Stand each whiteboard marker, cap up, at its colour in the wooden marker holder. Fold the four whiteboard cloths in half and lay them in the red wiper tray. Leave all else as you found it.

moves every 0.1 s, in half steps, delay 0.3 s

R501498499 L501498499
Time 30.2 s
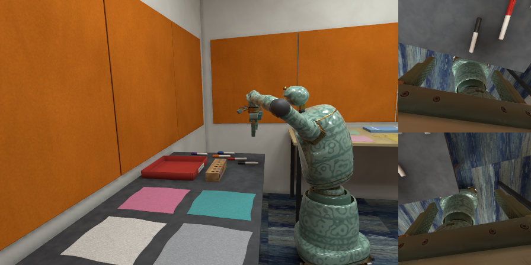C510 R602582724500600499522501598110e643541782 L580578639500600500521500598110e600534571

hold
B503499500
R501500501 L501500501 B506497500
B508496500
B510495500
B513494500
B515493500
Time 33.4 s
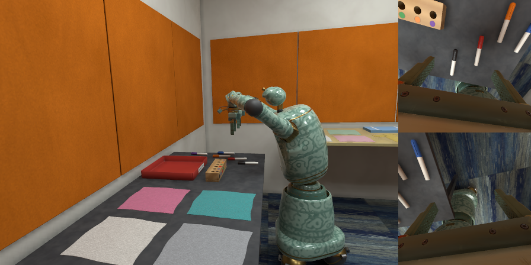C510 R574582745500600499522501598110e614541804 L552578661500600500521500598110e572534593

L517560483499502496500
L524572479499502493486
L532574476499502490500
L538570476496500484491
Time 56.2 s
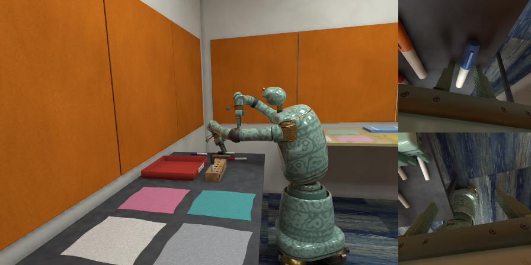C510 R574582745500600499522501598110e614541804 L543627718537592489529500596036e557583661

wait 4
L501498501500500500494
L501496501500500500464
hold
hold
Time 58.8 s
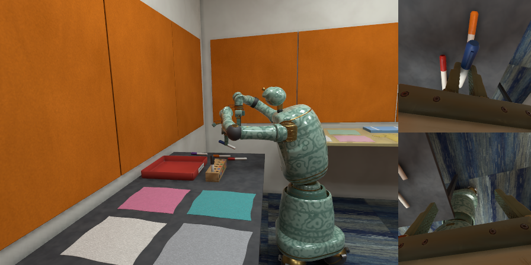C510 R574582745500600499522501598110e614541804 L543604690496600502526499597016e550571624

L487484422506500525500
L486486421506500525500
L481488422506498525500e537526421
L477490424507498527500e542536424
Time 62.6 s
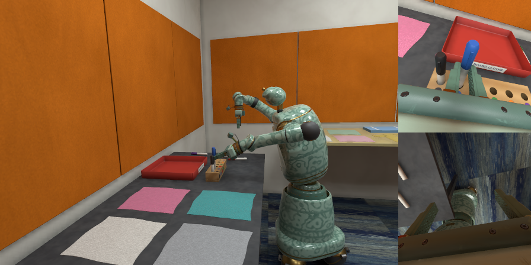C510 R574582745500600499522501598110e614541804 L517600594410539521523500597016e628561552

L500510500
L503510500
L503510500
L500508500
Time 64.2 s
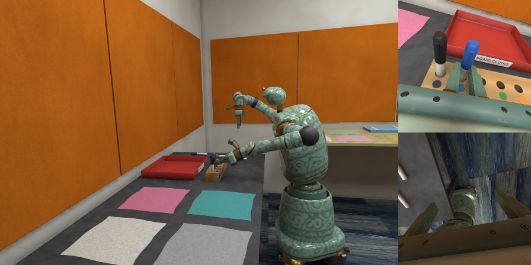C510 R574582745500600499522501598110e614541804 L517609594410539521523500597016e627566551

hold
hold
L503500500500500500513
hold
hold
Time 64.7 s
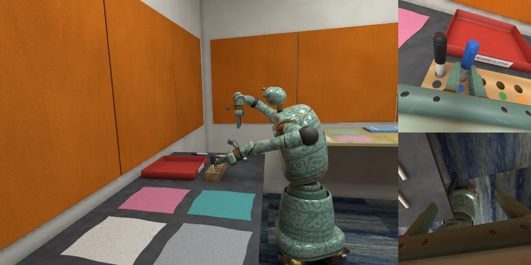C510 R574582745500600499522501598110e614541804 L516609594410539521523500597016e627566551

L500498500
hold
hold
hold
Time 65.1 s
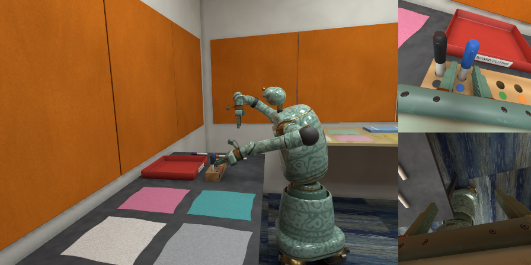C510 R574582745500600499522501598110e614541804 L517609594410539521523500597029e627566551

L507498499
L514494497
L525490494
L535488493
L547480490
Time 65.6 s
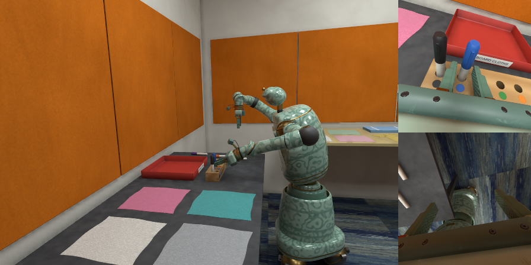C510 R574582745500600499522501598110e614541804 L517609594411539521523500597029e627566551

L552472493500500497504
L548470511497500486500
L537474531494498477503
L528482542494498475500
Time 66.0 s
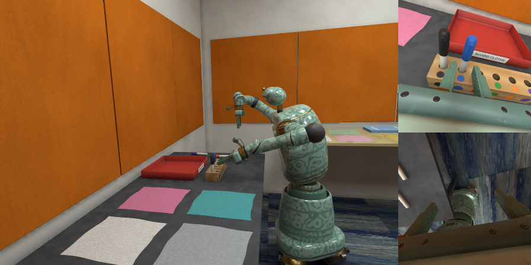C510 R574582745500600499522501598110e614541804 L524606592410539521522500597029e636562552

L524486544496500473503
L524488544494500472500
L521490544494500475500
L520492545494500475500e465406575
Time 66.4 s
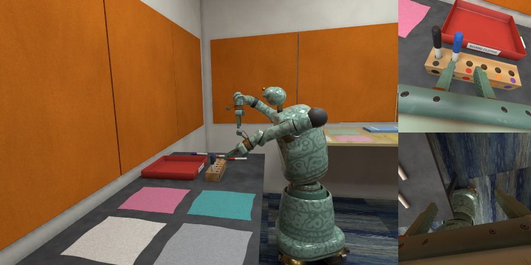C510 R574582745500600499522501598110e614541804 L533600598417552518521500598036e638543558

L520494545494500475500e465414584
L518498547494500475500e468436572
L516500547494498475503e470468544
L517502548496498473500e468488521
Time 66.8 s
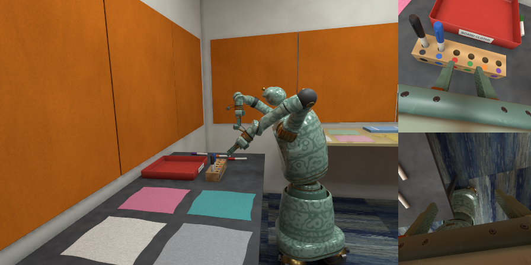C510 R574582745500600499522500598110e614541804 L538598608429569515521500598039e630521572

L520504548496500473500e463496509
L520506548496500473500e455502506
L518508549496498473500e451504507
L517508551496498473500e446504511
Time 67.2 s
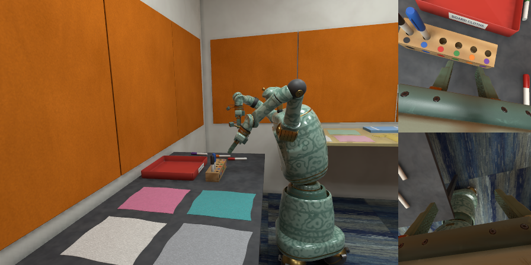C510 R574582745500600499522501598110e614541804 L541598619445583510520501598042e623511584

L518506549496498473500e445504516
L518508549496498473500e442504521
L517508551496496473500e441506526
L517510551496496473500e439510527
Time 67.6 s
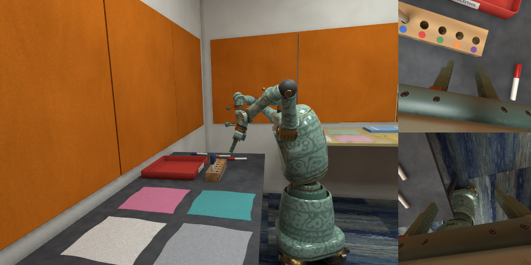C510 R573582745500600499522501598110e614541804 L545600631463593506519501598042e612511586

L519510552496498473500e436516524
L519510552497498472500e434524521
L517510551499498473500e432530520
L517512551497498475500e429538520
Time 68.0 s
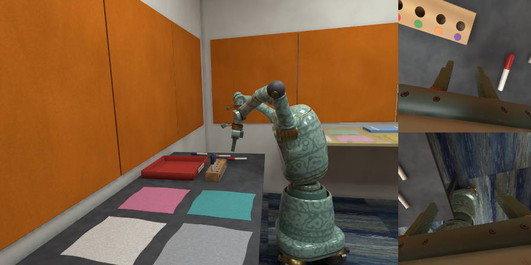C510 R574582745500600499522501598110e614541804 L549602642483599502517501599042e599512592

L517514554496498473500e425548521
L514520554496498473500e422562521
L514524554497496475500e422574521
L514528554497496475500e424586523
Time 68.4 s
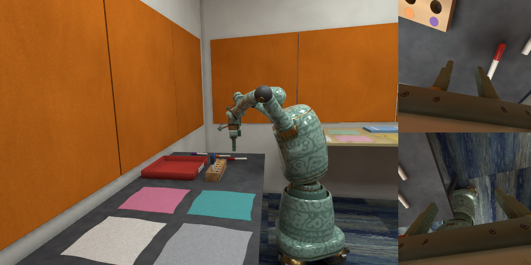C510 R574582745500600499522501598110e614541804 L553605654504600499515500599042e583519598

L514530554497496475500e422610521
Re501500501 L510526547497498477500e434618519
L507522535499498482500e449620514
L507514524500498489500e466606509
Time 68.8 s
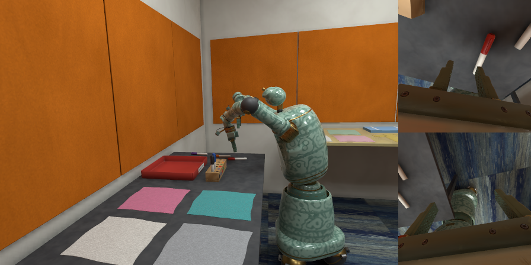C510 R574582745500600499522501598110e614541804 L556610667524597496513501599042e566534603

L504508513500498494500e480588503
L501504504e490554501
hold
hold
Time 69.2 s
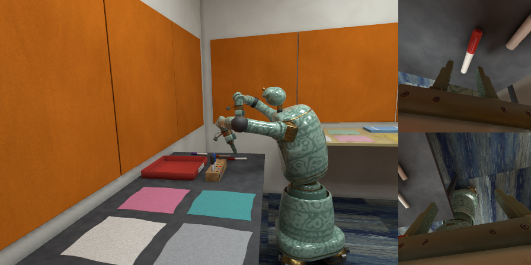C510 R573582745500600499522501598110e614541804 L557615675538592495511500599042e554559607

hold
hold
hold
L503500500
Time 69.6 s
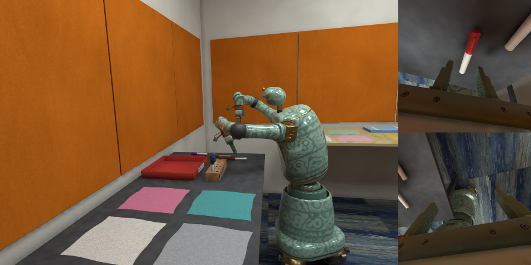C510 R574582745500600499522501598110e614541804 L557616676539592496511500599042e553566607

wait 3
L501504501
L504514501500500500495
L507528501
L508536503500502500497e497538500
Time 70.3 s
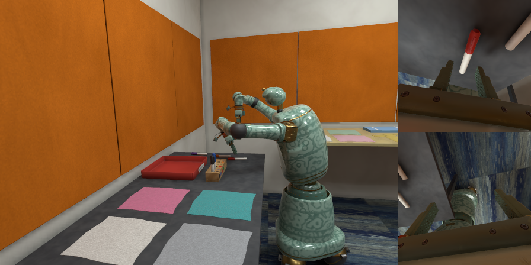C510 R574582745500600499522501598110e614541804 L558616676539592496511500599042e553566607

L508528503
L506516500501500501500
L503506500
hold
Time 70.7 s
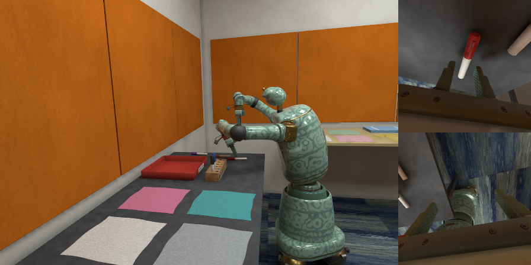C510 R574582745500600499522501598110e614541804 L559621676539592495512500599036e553571607

hold
hold
hold
L500500500
L500504500
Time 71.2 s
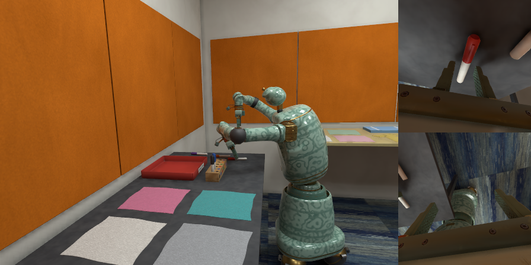C510 R574582745500600499522501598110e614541804 L559624677538592496512500599036e553573607

L501506499
L501506499
L501506499e500496500
L501506499e500494500
L501506501
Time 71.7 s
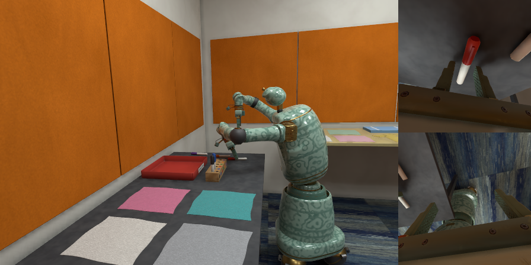C510 R574582745500600499522501598110e614541804 L559625677538592496512500599036e553573607

L501504501
L501504499
L501504499
L501504499
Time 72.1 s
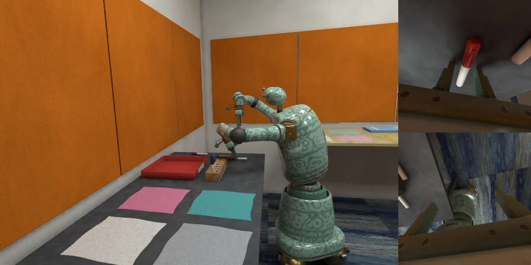C510 R574582745500600499522501598110e614541804 L559626677538592496512500599036e553573607

L500506500
L500498500
hold
hold
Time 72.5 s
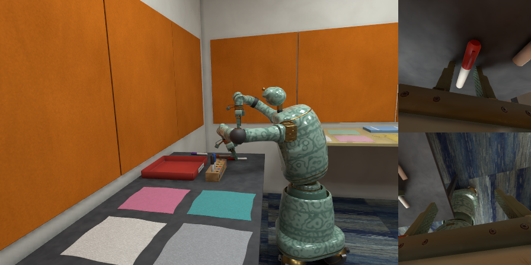C510 R574582745500600499522501598110e614541804 L559627676538592496512500599036e553574607

hold
hold
hold
L501496499500500500494
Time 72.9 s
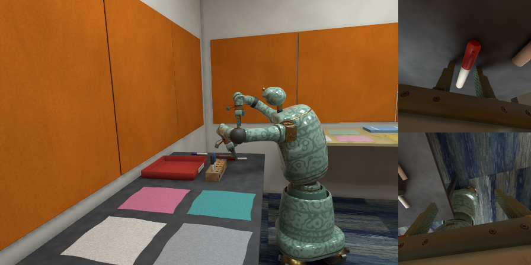C510 R574582745500600499522501598110e614541804 L559627676538592496512500599036e553573607

L503496500500500500464
hold
L500498500
hold
hold
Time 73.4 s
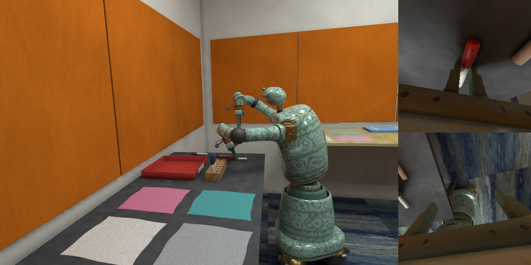C510 R574582745500600499522501598110e614541804 L559627676538592496512500599016e553573607

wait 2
L501494499
L501486499499502501500e500498500
L500474497499502504500e501480499
L499464496501502507500e506456492
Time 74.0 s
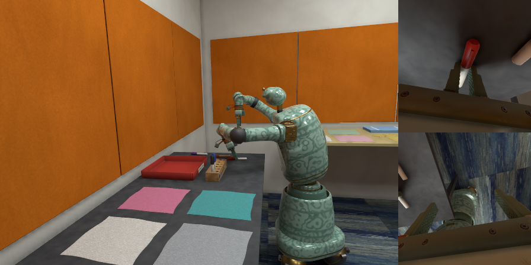C510 R574582745500600499522501598110e614541804 L559627676538592496512500599016e553573607

L496450487503502511500e513432484
L493442479503504517500e520424477
L489448475501504521500e523438472
L486456469503502525500e525454466
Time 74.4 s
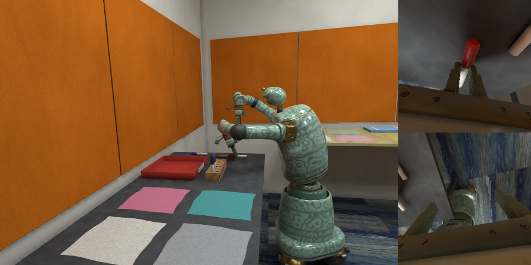C510 R573582745500600499522501598110e614541804 L559622676535593495513500599016e553568606

L483466463504502527500e525474458
L482470462504502527500e524488456
L482476462503502525500
L482478462503502525500
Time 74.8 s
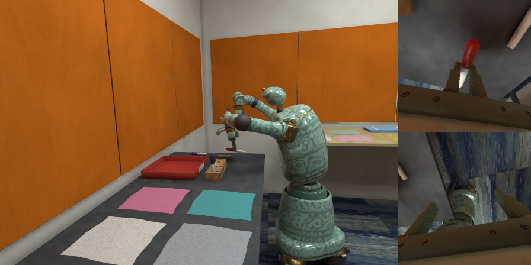C510 R574582746500600499522501598110e614541804 L556609669517598497515500599016e558554600

L483480460503502528500
L482482459503502528500
L479482459504502527500e528514452
L479484459504502527500
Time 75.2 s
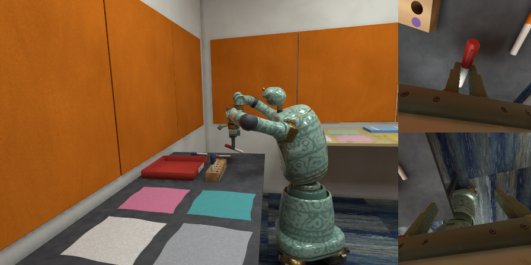C510 R574582745500600499522501598110e614541804 L551604660497600500517500599016e564552590

L480488458504502527500
L479488459504502527500
L477488458504500527500
L477490458506500528500
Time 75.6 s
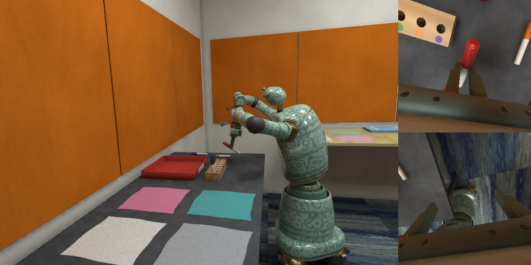C510 R574582745500600499522501598110e614541804 L547601651475597504518501598016e571554579

L479492459506502528500e542538455
L477492458504502527500
L474494458506502525500
L472490458507502527500
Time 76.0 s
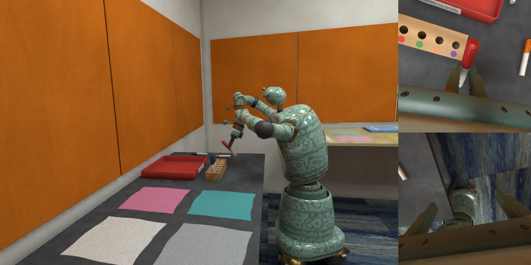C510 R574582745500600499522501598110e614541804 L542599643458591507519501598016e580559568

L474490458506502528500
L472492458506500528500
L470492456507500527500
L472492455507502527500
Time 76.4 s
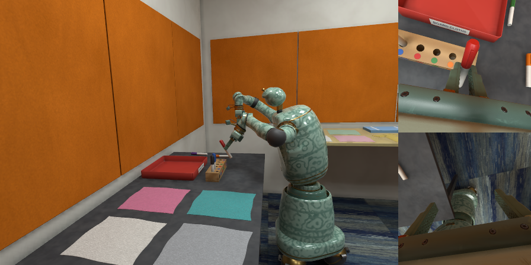C510 R574582745500600499522501598110e614541804 L536597634441580512520500598016e592568559

L473492451506502528500
L472492449504500527500
L472494446506500528500
L473498445506500528500
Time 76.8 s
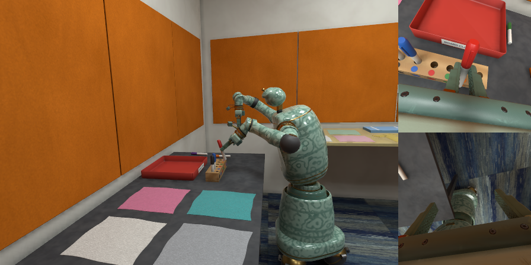C510 R574582745500600499522501598110e614541804 L529596622424563517522500598016e606575553

L477502452504500521500
L482504462504500516500
L489504475503500511500
L494502483501500507500
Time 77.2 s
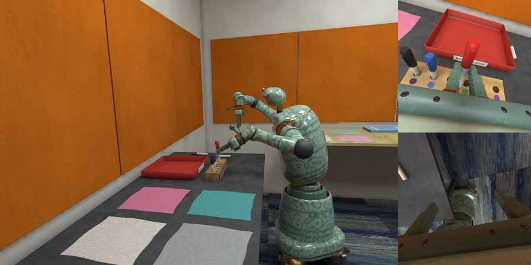C510 R574582745500600499522501598110e614541804 L523595612414548519522501598016e621582551

hold
hold
hold
L500500503
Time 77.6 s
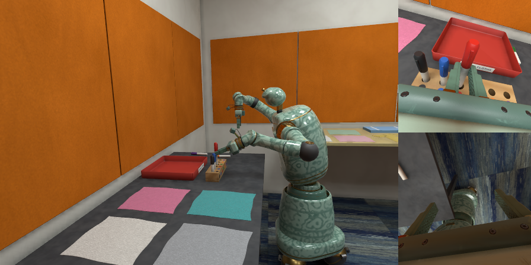C510 R574582745500600499522501598110e614541804 L520596605410540520522501598016e627585551

L500502506
L500504508
L501508507
L501510504
L501510501
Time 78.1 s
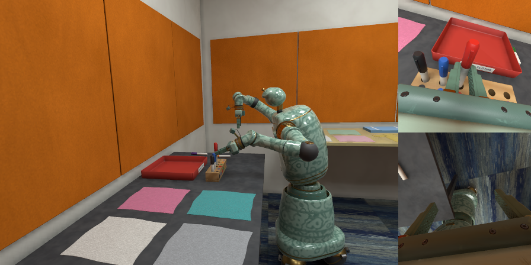C510 R574582745500600499522501598110e614541804 L520597606410540520522501598016e626585551

L501510501
L500508500
L500506500
L501506499
